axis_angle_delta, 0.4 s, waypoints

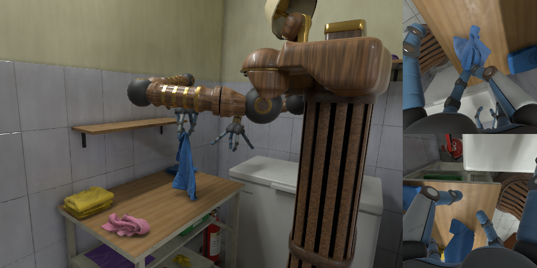R 540 -434 219, 8 9 -99, -71 70 0, 50, tips 0 -35 179, 146 0 158, 0 35 179, -145 0 158. L 610 -13 370, -1 0 -100, 94 35 -1, 1, tips 0 10 182, 116 0 177, 0 -11 183, -116 0 177. Base. Camera -207 993 592, 57 -80 -17, -81 -58 3

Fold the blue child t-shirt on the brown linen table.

right position: 0.0 0.0 0.0; gripper: 5.0; thumb: 0.0 0.0 0.0; index: 0.0 0.0 0.0; middle: 0.0 0.0 0.0; ring: -0.1 0.0 0.0
left position: -0.2 0.2 0.6; rotation: -0.26 0.11 0.96 8.0; gripper: 0.0; thumb: 0.0 -1.5 -0.8; index: 0.0 0.0 0.0; middle: 0.0 2.0 -1.1; ring: 0.0 0.0 0.0
base: 0.0 0.0 0.0
